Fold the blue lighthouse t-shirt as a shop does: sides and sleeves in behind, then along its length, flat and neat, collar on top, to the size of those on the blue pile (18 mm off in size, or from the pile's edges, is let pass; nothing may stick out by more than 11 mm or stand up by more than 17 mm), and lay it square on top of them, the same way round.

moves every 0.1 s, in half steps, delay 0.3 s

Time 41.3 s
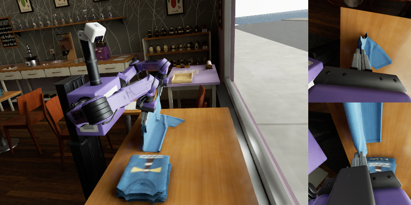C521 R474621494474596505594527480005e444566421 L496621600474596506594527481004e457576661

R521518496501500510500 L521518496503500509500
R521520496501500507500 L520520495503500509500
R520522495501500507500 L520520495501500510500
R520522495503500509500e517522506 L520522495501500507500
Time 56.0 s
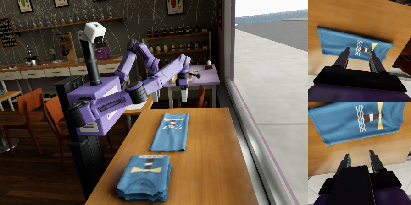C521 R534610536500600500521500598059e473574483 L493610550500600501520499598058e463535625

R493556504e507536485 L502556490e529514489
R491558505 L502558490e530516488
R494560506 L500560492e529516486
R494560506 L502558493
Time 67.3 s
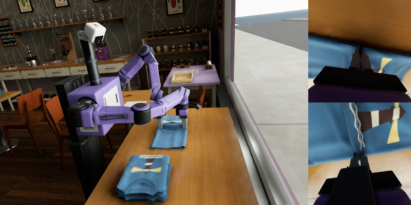C521 R531655538500600500521500598011e475597476 L494655546501600500520500598007e482546610

R500460500 L500460500
R500462500 L499462499
R500460500 L500460500
R500460500 L500460500
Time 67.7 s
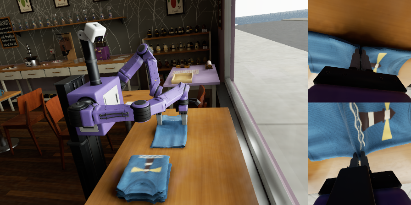C521 R532649538500600500520500598011e475595476 L494649546501600500520500598007e480544612

R500460500 L500460500
R500460500 L499460499
R500460500 L500460500e488494517
R500460500 L500460500e488496517
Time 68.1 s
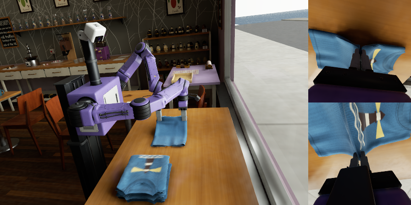C521 R532642538500600500520500598011e475591476 L494642546501600500520500598007e477541615

R500460500 L500462500e487496515
R500460500 L500462500e486492511
R500460500 L499460499e484490510
R499460499 L499460499
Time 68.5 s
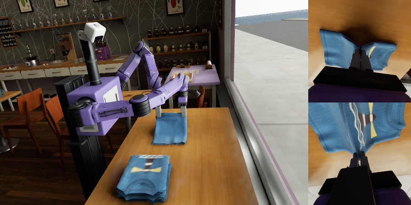C521 R532635538500600500521500598011e475588477 L494635546501600500520500598007e475540617

R497462500 L500460500
R499462501e498486507 L500462500
R500466500 L500466500
R500472500 L500472500
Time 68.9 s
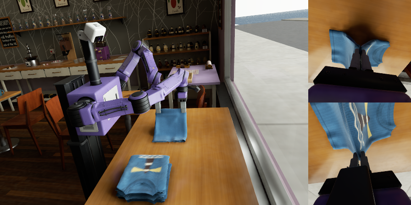C521 R532629538500600500521500598011e475584477 L494629546501600500520500598007e472538619

R501480499 L500480500
R500486500 L500486500
R500492500
hold
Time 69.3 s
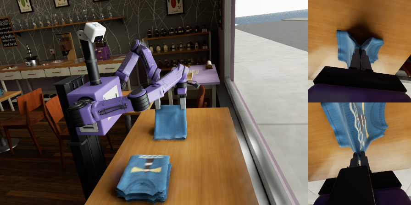C521 R532623538500600500521500598011e474582478 L494623546501600500520500598007e469537620

hold
hold
hold
hold
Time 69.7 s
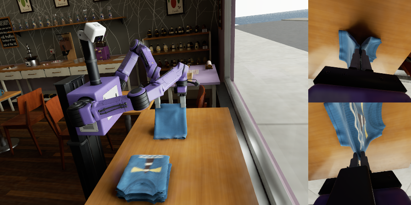C521 R532621538500600500521500598011e474580479 L494621546501600500520500598007e469536621

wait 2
R500494500 L499494499
R500490500 L499490499
R499480499 L500480500
R499474499 L500474500
R499464499 L500464500500502500500
R500456500 L500456500
R500452500 L500452500e487496510
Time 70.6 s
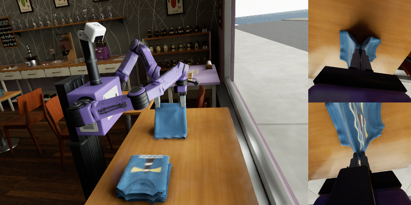C521 R532619538500600500521500598011e474579479 L494619546501600500520500598007e468536621

R499448499500502500500 L499450501
R499450499 L499450501
R500452497 L500452500501502501500
R499456496500502500500 L499456499
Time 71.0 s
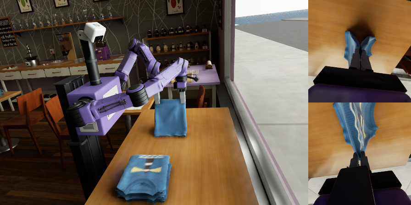C521 R532613538500600500521500598011e473576480 L494613546501600500521500598007e466535622

R499460496 L500458500500504500500e498502507
R499464496500504500500 L500464500500504500500e505510511
R500468497 L500468500e510512513
R499472499499504501500 L501474501500504500500
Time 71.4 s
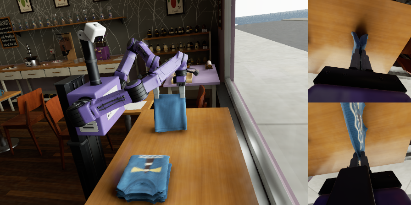C521 R532605538500600500522500598011e472571482 L494605546500600500521500598007e463533622

R499474496500506500500 L501476501500506500500
R496478493500508500500 L499476501500508500500
R497478489500510500500 L500478503501510501500
R496478487500512500500e497494491 L501480504501512501500
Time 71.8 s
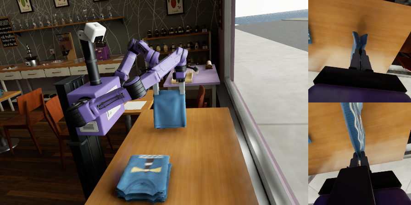C521 R532599537500600500524500597011e471568484 L494599546500600500523500597007e464535624

R496480484500516500500 L503480506503516500500
R495482483500518500500 L504482507501518499500
R495484480500522500500 L504482507501522499500
R492484480501524499500 L504484507501524499500
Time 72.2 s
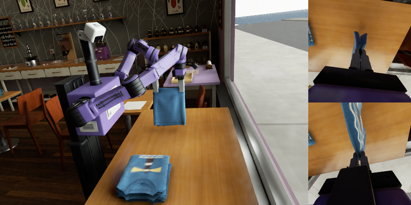C521 R531595536500600500529500596011e470566484 L494595547500600500529500596007e463535625

R493484479503526500500 L505484509501526499500
R492486477503526500500 L508486509501526499500
R491488476503528500500 L510488510503528500500
R488490476501530499500 L510492510503528500500e513514507
